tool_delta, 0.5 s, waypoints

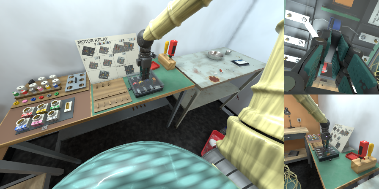R 16 397 529, 0 100 0, 36 0 -93, 14. Camera 482, 0 74 67, 100 0 0

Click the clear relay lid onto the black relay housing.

R500500498500500500510
